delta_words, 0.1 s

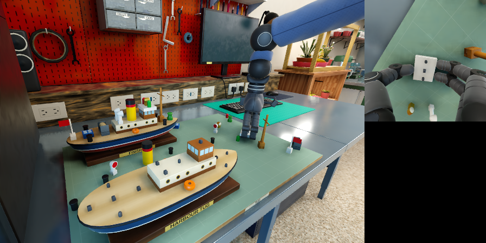R 279 309 662, 1 100 0, -34 0 -94, 45, tips 0 -36 159, 15 32 160, -15 32 160. Camera 1174, 1 36 93, 100 -3 0

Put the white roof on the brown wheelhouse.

R down 3 tipaway 0 close 1t500498503i500500500m500495500
